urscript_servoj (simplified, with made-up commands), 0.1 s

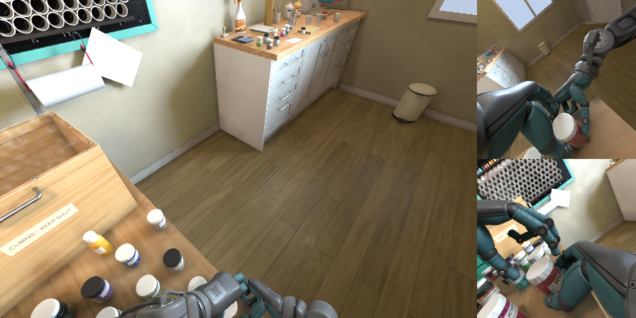R joints -28 23 -16 127 64 -34 21, 336 -27 30, -5 92 -38, 100 5 -1, 40, tips 15 18 124, 25 73 125, 7 73 125, -10 43 56. L joints 66 39 -87 134 46 -64 37, 337 -20 91, 1 1 -100, -50 87 0, 69, tips 15 -4 125, 24 -88 125, 6 -88 125, -10 -41 64. Torso joints 428. Base. Camera 238 -22 677, 67 -19 -71, -28 -96 0
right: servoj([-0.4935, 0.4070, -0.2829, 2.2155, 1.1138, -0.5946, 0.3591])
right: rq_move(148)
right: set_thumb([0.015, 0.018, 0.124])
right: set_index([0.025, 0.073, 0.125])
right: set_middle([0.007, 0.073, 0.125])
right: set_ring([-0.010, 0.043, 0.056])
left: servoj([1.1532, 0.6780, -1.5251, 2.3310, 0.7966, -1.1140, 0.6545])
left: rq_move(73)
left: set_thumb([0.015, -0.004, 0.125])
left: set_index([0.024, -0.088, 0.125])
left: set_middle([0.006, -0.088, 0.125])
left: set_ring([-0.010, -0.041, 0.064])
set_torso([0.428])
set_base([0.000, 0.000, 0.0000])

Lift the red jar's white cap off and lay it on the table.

right: servoj([-0.4643, 0.4329, -0.2894, 2.1998, 1.1669, -0.6142, 0.3336])
right: rq_move(187)
right: set_thumb([0.016, 0.057, 0.110])
right: set_index([0.022, 0.053, 0.119])
right: set_middle([0.005, 0.053, 0.117])
left: servoj([1.2753, 0.6981, -1.5952, 2.2268, 1.1918, -0.9013, 0.0929])
left: rq_move(75)
left: set_thumb([0.015, -0.006, 0.124])
left: set_index([0.023, -0.088, 0.125])
left: set_middle([0.006, -0.087, 0.125])
left: set_ring([-0.010, -0.040, 0.066])
